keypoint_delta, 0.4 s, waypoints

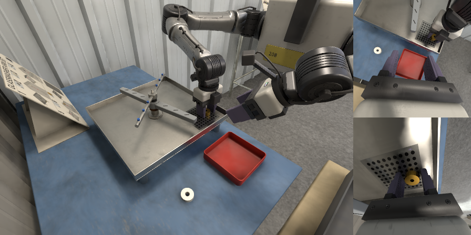R 100 416 531, 0 100 0, 81 0 58, 41. L 151 274 357, -57 71 41, 58 0 81, 60. Camera 506, -2 64 76, 100 3 0

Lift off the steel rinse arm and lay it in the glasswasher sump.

R498434500491500504508500495 L500500500
